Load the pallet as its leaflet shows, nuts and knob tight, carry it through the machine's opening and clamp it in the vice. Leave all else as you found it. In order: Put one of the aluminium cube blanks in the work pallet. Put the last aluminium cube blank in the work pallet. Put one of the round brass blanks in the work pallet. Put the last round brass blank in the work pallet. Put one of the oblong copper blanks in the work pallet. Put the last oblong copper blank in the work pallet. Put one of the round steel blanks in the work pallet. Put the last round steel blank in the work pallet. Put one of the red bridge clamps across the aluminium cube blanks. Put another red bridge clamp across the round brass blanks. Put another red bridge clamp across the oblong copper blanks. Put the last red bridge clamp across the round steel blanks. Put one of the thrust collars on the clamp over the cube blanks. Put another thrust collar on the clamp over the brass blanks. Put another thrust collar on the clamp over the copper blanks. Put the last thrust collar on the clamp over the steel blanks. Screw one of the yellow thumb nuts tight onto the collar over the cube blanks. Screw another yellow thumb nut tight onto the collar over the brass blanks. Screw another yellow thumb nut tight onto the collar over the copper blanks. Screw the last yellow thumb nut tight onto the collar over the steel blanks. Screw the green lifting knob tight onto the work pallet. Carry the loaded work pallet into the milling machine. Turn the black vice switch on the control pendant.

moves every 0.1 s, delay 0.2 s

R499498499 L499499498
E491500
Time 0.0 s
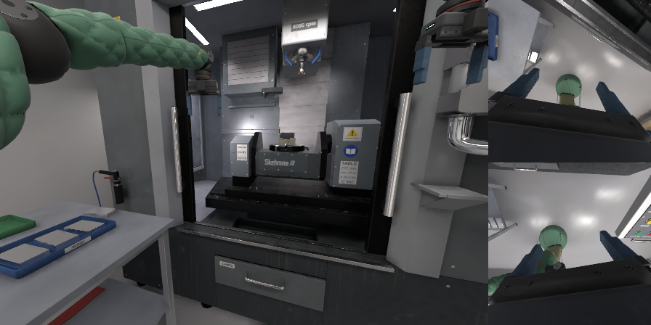C509 R616472351500600500600500498110e649466239 L458481427500600500600500498110e412465315 E501509

E467500
R498499498 E434500
E401500
E379500
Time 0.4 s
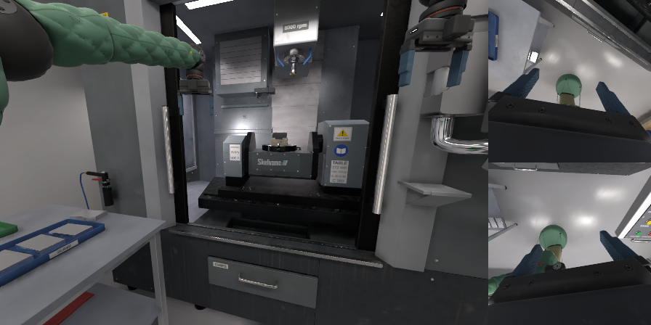C509 R606472359500600500600500505110e647466249 L443481423500600500600500506110e406465308 E497509

E371500
E379500
E401500
E436500
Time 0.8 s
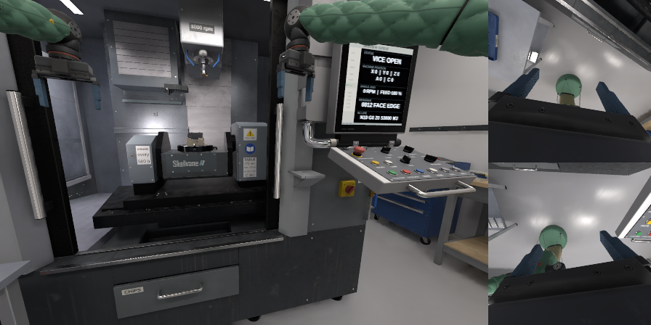C509 R529472394500600500585500553110e618466318 L356481372500600500585500553110e379465253 E468509

R500498498
hold
hold
hold
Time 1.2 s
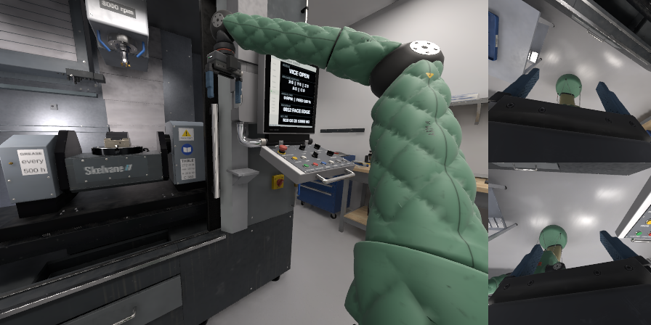C509 R482472396500600500567500574110e588466347 L321481326500600500567500574110e376465218 E452509

hold
hold
R497506494500500500495 L513500481e488504481
R494514489500500500489 L526501464e479504454
R493517485 L531499453e483501446
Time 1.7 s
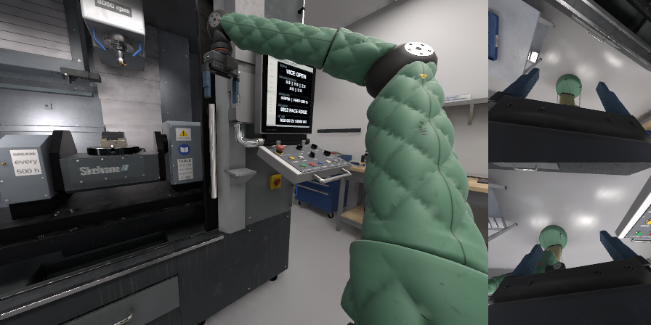C509 R480474395500600499566500575110e588466347 L322481323500600499566501575110e375465213 E452509

R494516485501500500492 L532500455e493497452
R494517490 L533500458e499496457
R494519492500500500494 L533502459e496501457
R493519491 L532502459
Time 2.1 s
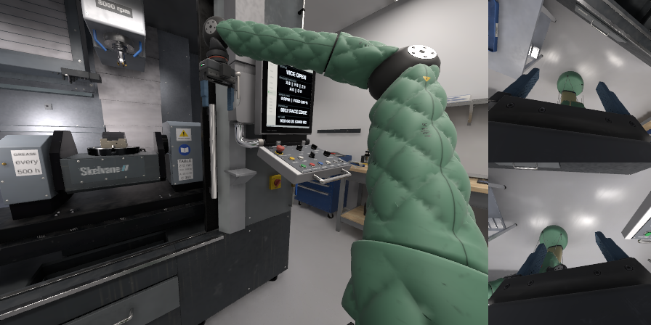C509 R478480391500600500566500575094e590468348 L334482307499600500566500575110e371464194 E452509

R492517488500500500495 L531502458
R492517487 L531502456e494509461
R493516487500500500494 L531501457e490514463
R493517488 L532501457e494513464
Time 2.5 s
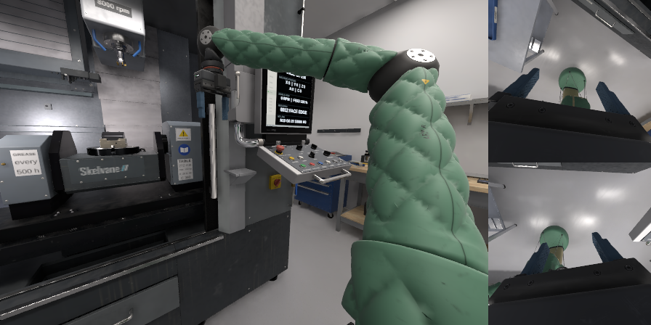C509 R474489387500600500566500575083e590469349 L348483290499600500566500575110e371464172 E452509

R494518489500500500495 L532501457e500509464
R494518489 L533501457e503508464
R494517488500500500494 L533501458e498512466
R493517488 L532501457e494517468
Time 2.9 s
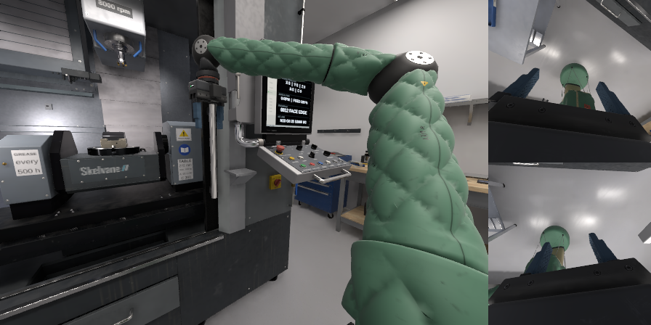C509 R471498382500600500566499575072e591470350 L363484270499600500566500575110e371469150 E452509

R492517489500500500495 L531502457e488523472
R492517489 L532501458
R493517489500500501494 L531502458500500499500
R495518488e496508513 L533501457e492522475
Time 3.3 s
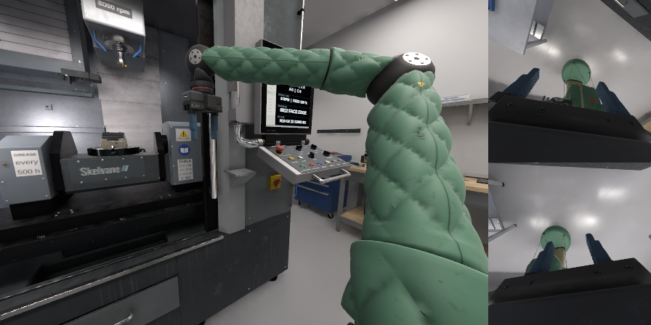C509 R468506378501600500567499575061e590470351 L377485253499600500566500575110e368477137 E452509

R496516489e495514520 L532501460e487524482
R497510494e494510515 L519501476e490516492
Re494503507 L506500492
L501499499
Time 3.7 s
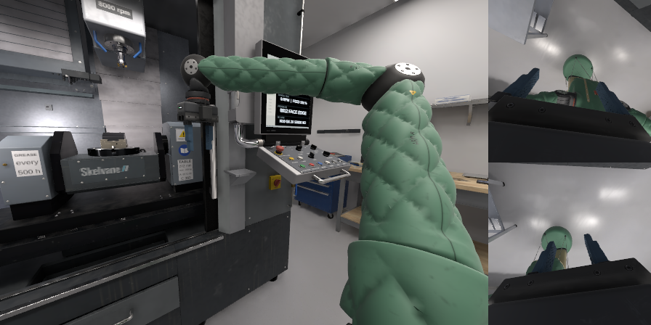C509 R465513374500600500566500575055e589474357 L388486239499600501566500575110e365486128 E452509

R501499499
hold
hold
R501498498 L501498498
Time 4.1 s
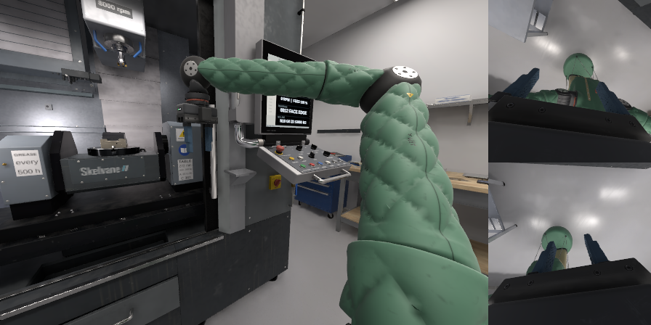C509 R465513374500600500566500575055e590474357 L388486238500600500566500575110e365486127 E452509

R501497498 L501498498
L501498498
hold
hold
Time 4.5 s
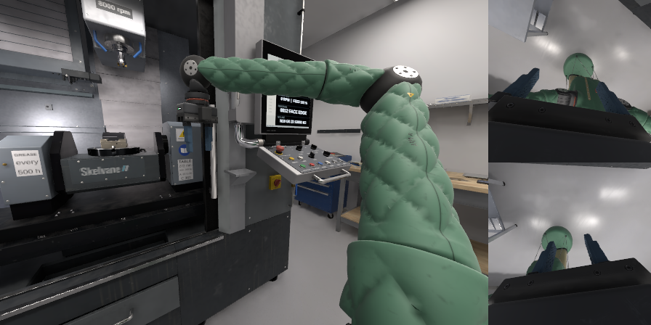C509 R465513374500600500566500575055e590474357 L389486238500600500566500575110e365486127 E452509

hold
R501498499 L501498499
R501495499e495495501 L501495499e499496503
R501491499e495491501 L501491499e498492503
R501487498e495487502 L501488499e498489503
R501485498e495485502 L501486499e498486502
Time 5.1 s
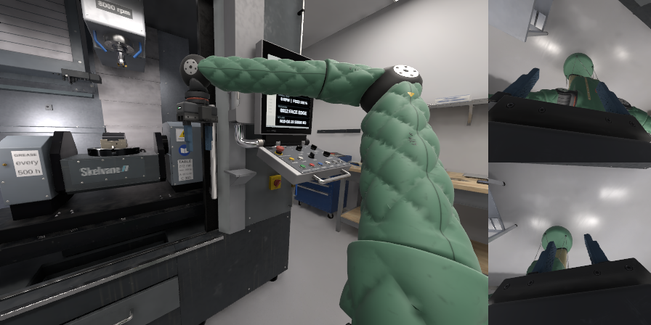C509 R465512374500600500566500575055e590474356 L389485238500600500566500575110e365486127 E452509

R501482499e495482502 L501482499e498482502
R501479499e495479502 L501479498e498480503
R501475499e495477501 L501475499e498478503
R501473499e494476500 L501473499e499477504
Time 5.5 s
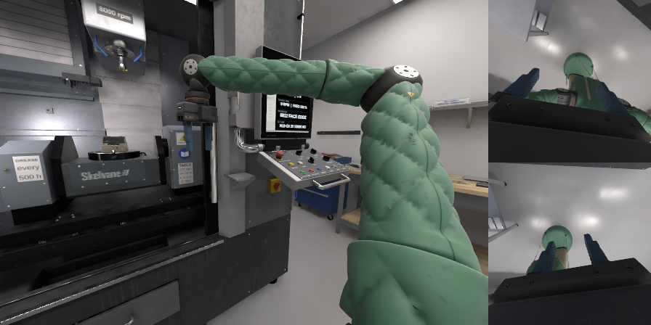C509 R465512374500600500566500575055e590474356 L389485238500600500566500575110e365486127 E452509

R501473499e494476500 L501473499e499477504
R501476499e495478502 L501477499e498479503
R501477499e495478502 L501478499e498479503
R501479499e495478502 L501479499e499480503
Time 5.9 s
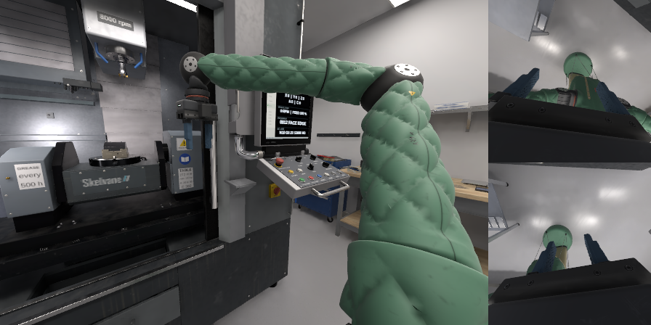C509 R465511374500600500566500575055e590474356 L389484238500600500566500575110e365485128 E452509

R501479499e495479502 L501479499e499480502
R501479499e495479502 L501479498e498480503
R501477499e495478502 L501478498e498479503
R501478499e495478502 L501479499e498479503
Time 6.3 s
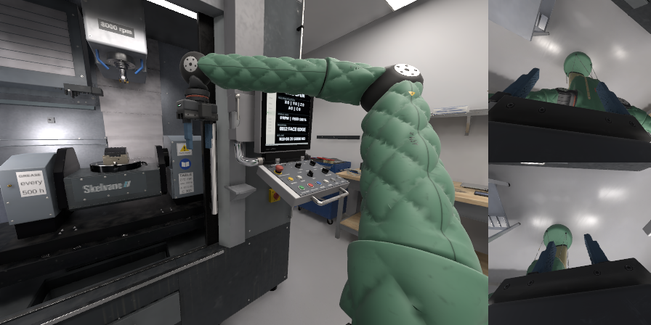C509 R465511374500600500566500575055e590475356 L389484238500600500566500575110e366486128 E452509

R501478499e495478502 L501478499e498479503
R501479499e495478502 L501479499e498479503
R501477499e495477502 L501477499e499478503
R501478499e495477502 L501477499e499478503
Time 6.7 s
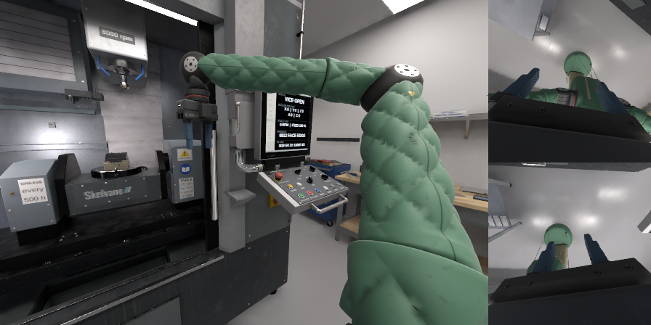C509 R465511374500600500566500575055e590474356 L389484238500600500566500575110e365485128 E452509

R501477499e494477501 L501477499e498479503
R501478499e494478502 L501478499e498480503
R501478499e495478502 L501478498e498479503
R501479499e495478502 L501480498e498479502
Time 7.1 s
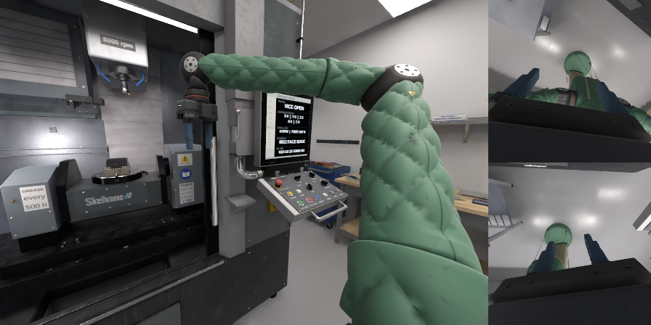C509 R465511374500600500566500575055e590473356 L389484238500600500566500575110e366485128 E452509

R501477498e495477502 L501478499e498478503
R501475498e494476502 L501476499e498477504
R501476499e494477502 L501476499e498478504
R501477499e494477502 L501477499e499478503
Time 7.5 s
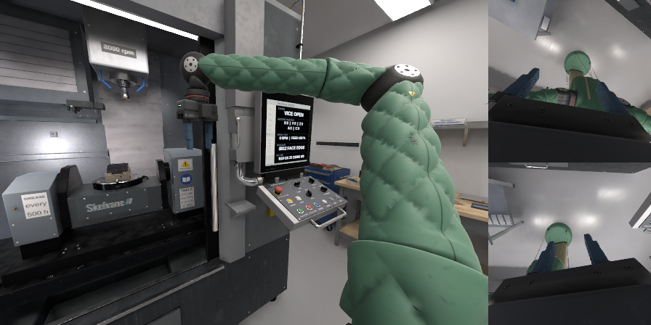C509 R466511373500600500566500575055e590475356 L389484238500600500566500575110e366487127 E452509

R501478499e495478502 L501478499e499479503
R501479499e495478502 L501480498e498480503
R501479499e495478502 L501479498e498479503
R501477499e494477502 L501477499e498478504
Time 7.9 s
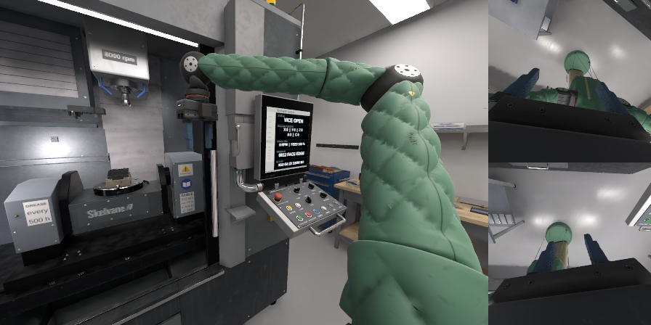C509 R466511374500600500566500575055e590474356 L389484238500600500566500575110e366485127 E452509

R501477498e494477502 L502477499e498478504
R501478498e494477502 L502478499e498479503
R502478499e494477502 L501477498e498479503
R502476499e494477502 L501476499e498478503
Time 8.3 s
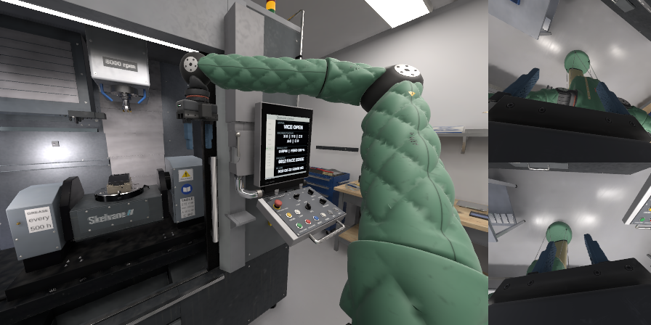C509 R466511373500600500566500575055e590474356 L389484238500600500566500575110e366485127 E452509

R501477499e494477502 L501478499e498478503
R501478499e494477502 L501479499e498479503
R501478499e494477502 L501478498e498479503
R501479498e494478502 L501479498e498479503
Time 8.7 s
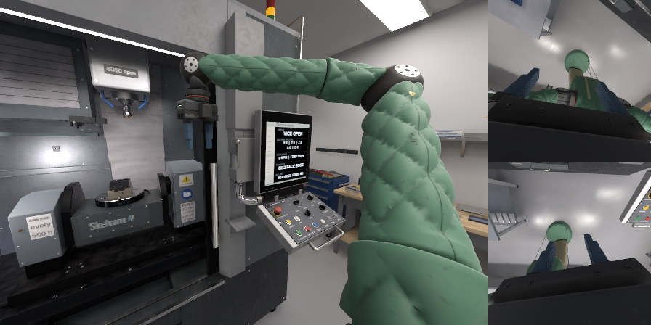C509 R466511374500600500566500575055e590475356 L389484238500600500566500575110e366487127 E452509

R501482498e494479503 L501482499e498480502
R501484499e495481503 L501485499e498482502
R501488499e494486503 L501488499e498487502
R501492499e494491502 L501491499e498493503
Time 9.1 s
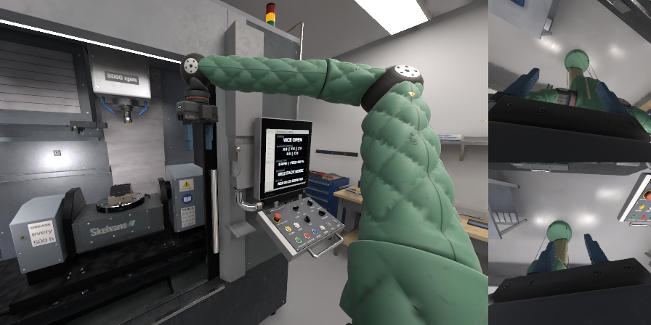C509 R466513374500600500566500575055e590474356 L389486238500600500566500575110e366486127 E452509

R501495499e494495502
hold
hold
hold
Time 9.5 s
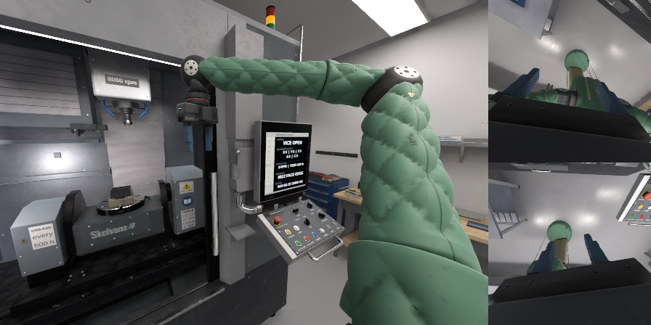C509 R466513374500600500566500575055e590474356 L389486238500600500566500575110e365486127 E452509

E512512
E539536
E573568
E601595
E614608
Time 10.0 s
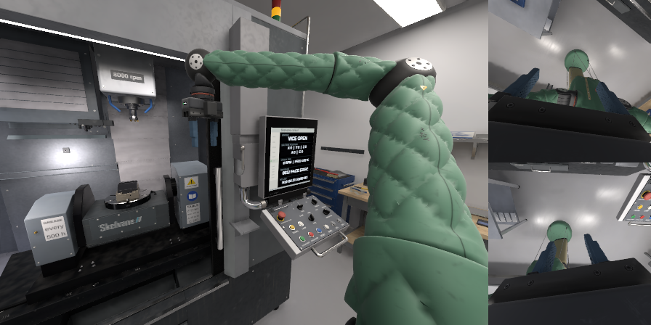C512 R473512375500600500570500571055e597473351 L390485243500600500570500571110e361485133 E455512

E607601
E582577
hold
hold
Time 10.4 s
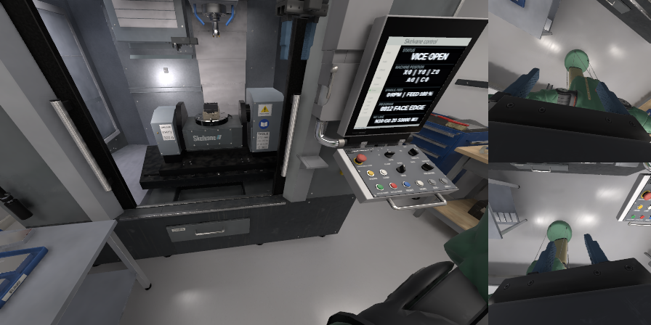C536 R540502373500600500594500534055e641463299 L408475290500600500594500534110e334475203 E480536

hold
hold
hold
hold
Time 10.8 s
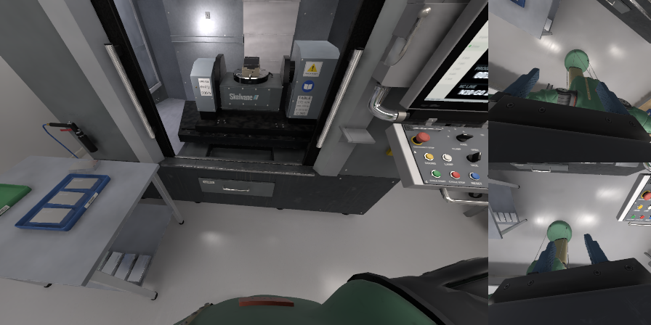C545 R564498366500600500598500518055e651460275 L419471306500600500598500518110e333472233 E490545

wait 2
B500500497
B500500493
B500500488
B500500484
B500500480
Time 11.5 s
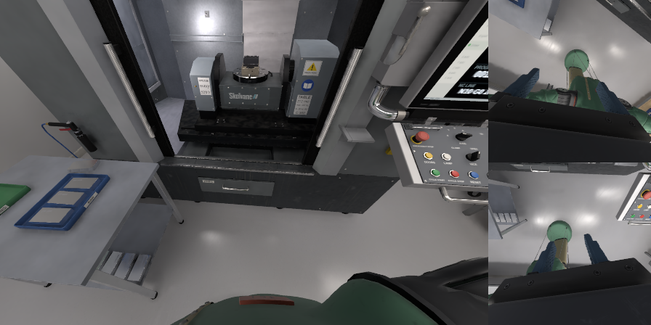C545 R564498366500600500598500518055e651460275 L419471306500600500598500518110e333472233 E490545

B500500476
B500500472
B500500467
B500500464
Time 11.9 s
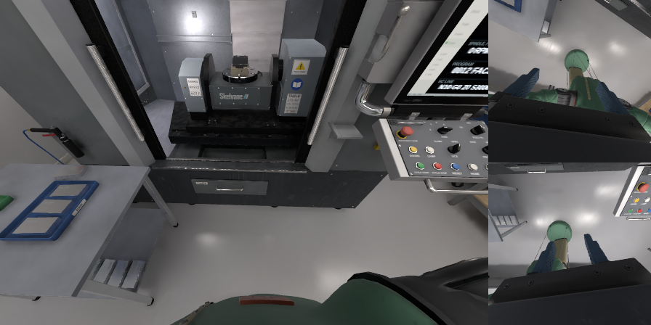C545 R564498366500600500598500518055e652460273 L419471306500600500598500518110e333472235 E490545

B500500459
B500500456
B500500452
B500500448
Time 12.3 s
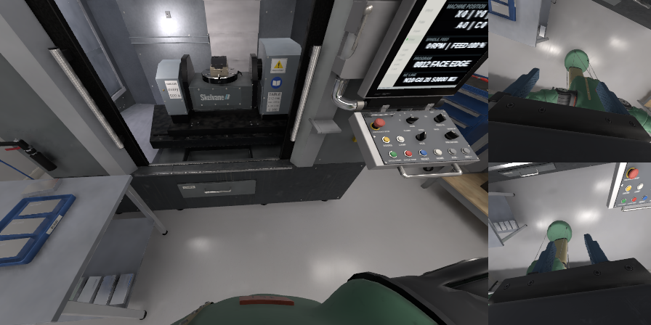C545 R564498366500600500598500518055e652460273 L419471306500600500598500518110e333471236 E490545

B500500445
B500500442
B500500438
B500500434
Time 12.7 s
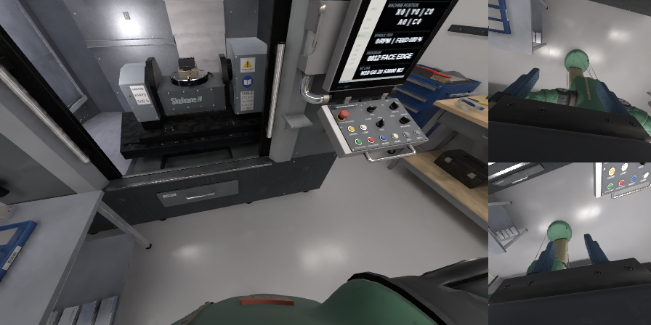C545 R564498366500600500598500518055e653460272 L419471306500600500598500518110e333471237 E490545

B500500432
B500500431
B500500428
B500500425
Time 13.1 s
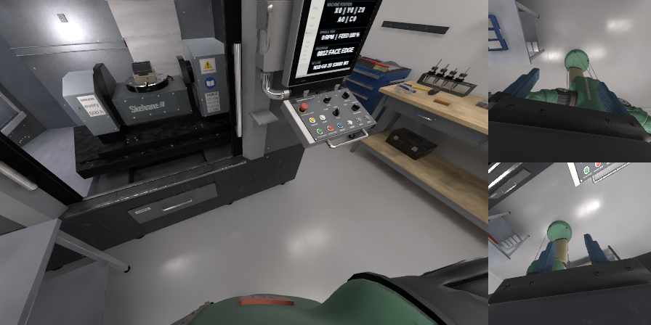C545 R564498366500600500598500518055e651460275 L419471306500600500598500518110e333471233 E490545

B500500423
L500499498 B500500420
B500500420
B500500417
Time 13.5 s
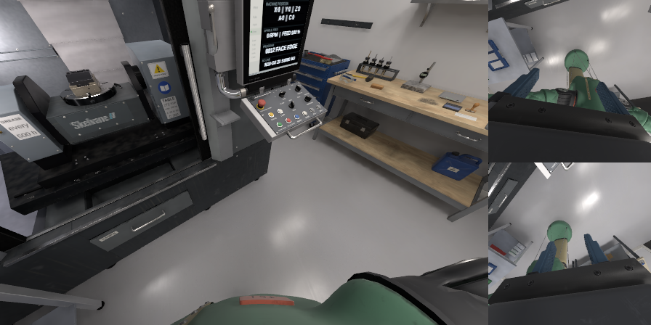C545 R564498366500600500598500518055e653460270 L419471306500600500598500518110e333471238 E490545

B500500417
B500500413
B500500414
B500500413
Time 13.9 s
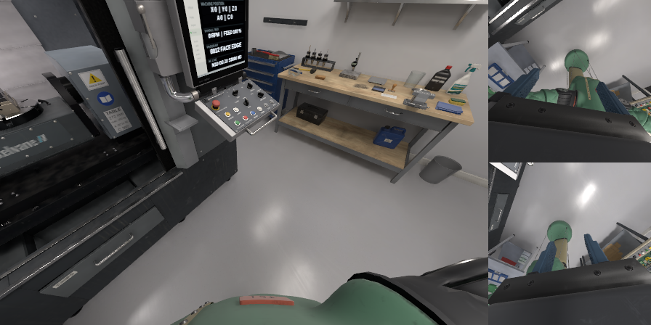C545 R564498366500600500598500518055e653460270 L419471306500600500598500518110e333472238 E490545

B500500413
B500500412
B500500412
B500500413
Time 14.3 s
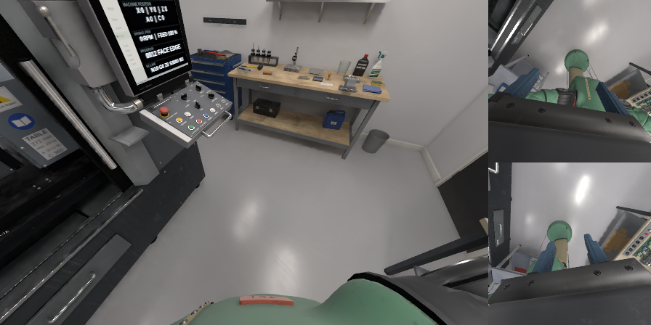C545 R564498366500600500598500518055e653460270 L419471306500600500598500518110e333472239 E490545

B500500412
B500500414
B500500413
B500500416
